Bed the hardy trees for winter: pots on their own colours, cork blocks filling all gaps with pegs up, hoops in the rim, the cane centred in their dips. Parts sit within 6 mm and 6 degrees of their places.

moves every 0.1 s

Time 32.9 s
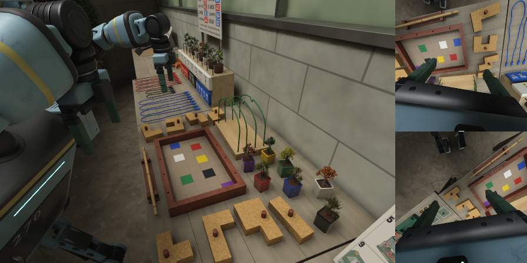C534 R445565347501600501510499600110e429537276 L465580451499600500509500600110e391537467

hold
hold
Re506507502
hold
hold
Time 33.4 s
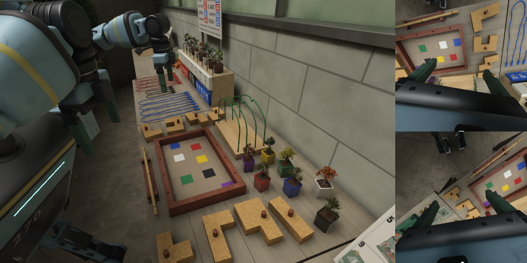C534 R445565347500600501510499600110e430539277 L465580451499600500509500600110e391537467

hold
hold
B501501503
B504504514
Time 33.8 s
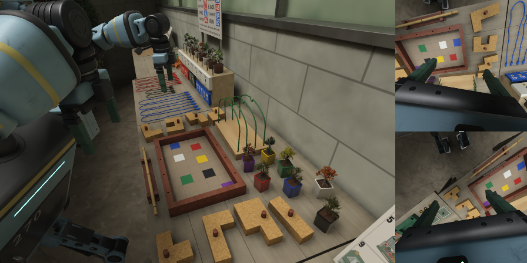C534 R445564347501600501509499600110e431539277 L465580451499600500509500600110e391537467

B508510529
B511515545
B514520557
B516522565
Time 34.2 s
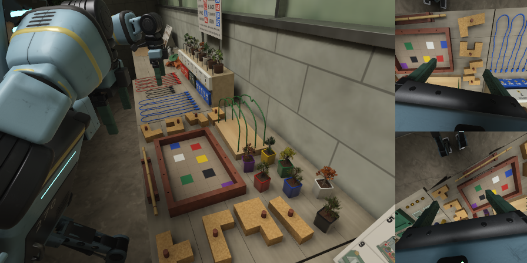C534 R450565367500600501495499600110e443539293 L454580474499600500494500600110e380537477

B517523568
B517523568
B516521562
B513518552
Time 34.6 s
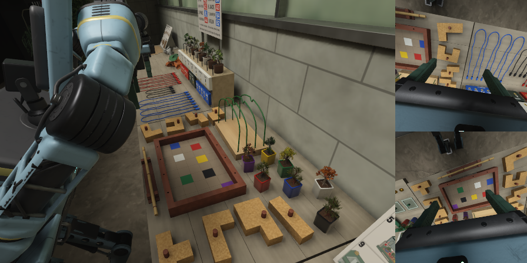C534 R451565392500600501477499597110e460539321 L436580498500600500476500597110e361538489

B510513539
B506508524
hold
hold
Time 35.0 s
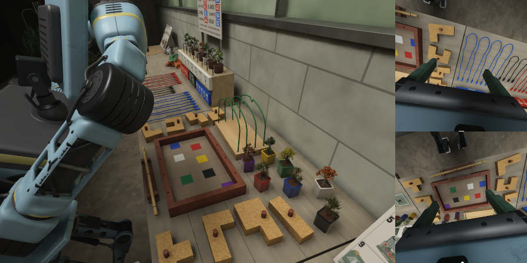C534 R450565404500600501469499595110e464539334 L427580508500600499469500595110e352538493

R504502495501500499460 B500500500
R510505492501500497460
R521510486501500495464
R529513479502500493500
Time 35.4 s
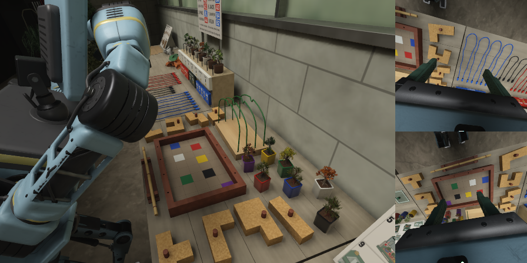C534 R456568399506600502469500595065e467540329 L427580508499600500468500595110e352537492

R536515472503500491500
R539517470504500490500e514510460
R539518471504500490500
R539517471504500489500
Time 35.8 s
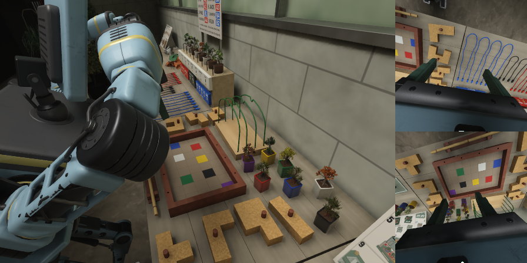C534 R473575386521597508469499595064e473545312 L427580507499600500468500595110e353538492

R539517470503500489500
R539517470503500490500
R539517470504500490500e504518460
R539517471504500490500e501518460
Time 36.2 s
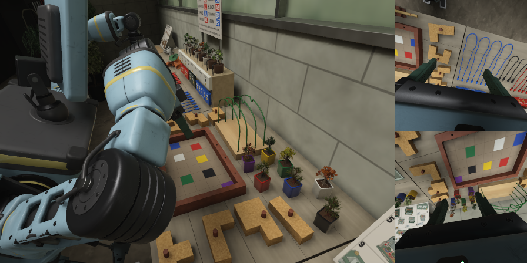C534 R490583373536592513469499595064e476553295 L427580507499600500468500595110e352537493

R539517470503500489500e499519461
R539517471503500490500
R536515473503500491500
R531514476503501491500
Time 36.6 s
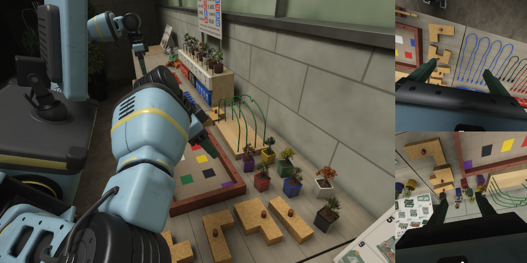C534 R506589360549585517469499595064e475562279 L427580507499600500468500595110e352537493

R523509483502501493500
R514505489501500496500
R506502495
hold
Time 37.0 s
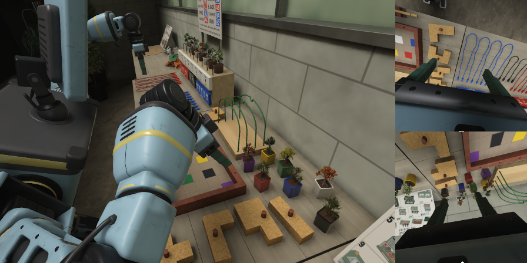C534 R511592356554582518469499595064e474567272 L427580507499600500468500595110e352537493

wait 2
R500500500
L499501501499499499500
L497502503499497498500
L495503504498496497500
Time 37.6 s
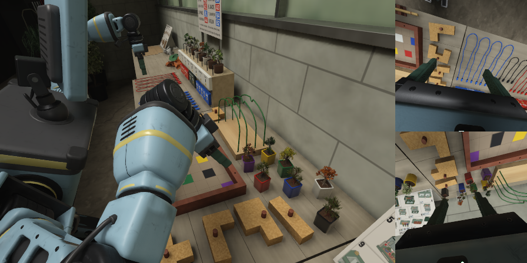C534 R511592356554582518469499595064e474567272 L426580508501600499467501594110e351538493

L494504505498495497500
L494506506498494496500
L494508506497493495500
L493509506495493495500
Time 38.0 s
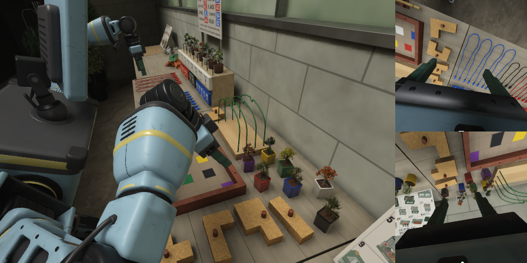C534 R511592356554582518469499595064e474567272 L424583510507600495459507591110e346543496

L493511505494492494500
L495513504494491493500
L497514503494491493500
L499516501493492493500e487528511
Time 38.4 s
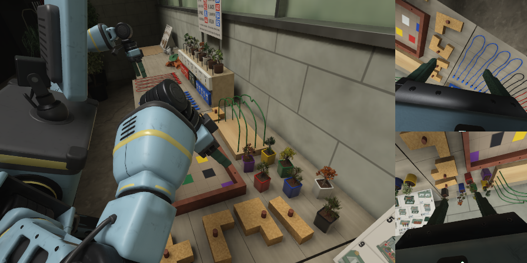C534 R511592356554582518469499595064e474567272 L422589512519597487448522582110e339552499

L502517499491492493500e489532512
L506518495490492493500e492533512
L510518492490493493500e495534512
L515518488490494493500e499535512
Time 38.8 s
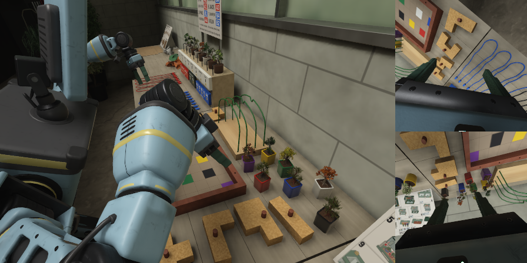C534 R511592356554582518469499595064e474567272 L424596510530593477443537573110e336566505

R500501500 L519516484489495493500e504536512
L523514478488496493500e509537512
L526511474489498494500e513534511
L529508470490499494500e520533512
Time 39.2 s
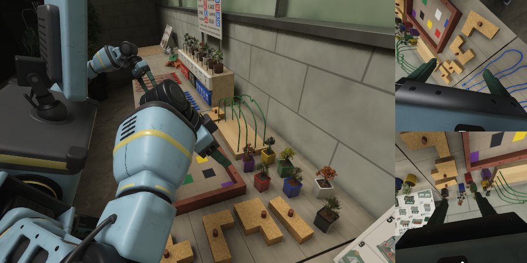C534 R511592356554583518470500595064e474567272 L435602499541583462444556561110e340582510

L530505467491500495500
L530503465492502496500e528527510
Re500500500 L529502465495504496500e530520507
L528500466498504497500e532512506
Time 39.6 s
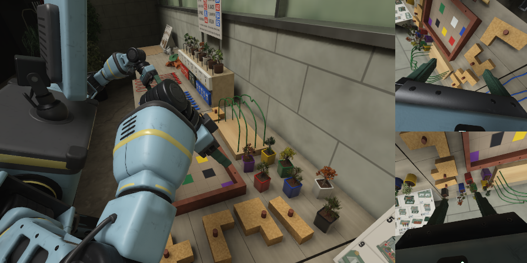C534 R511592356554583518470500595064e474567272 L448604483544577453449564557110e352594513

L526500468501505498500e535509504
L525501470504506498500e533504503
L523502474508505498500e533499501
L521501477510505499500e533495500
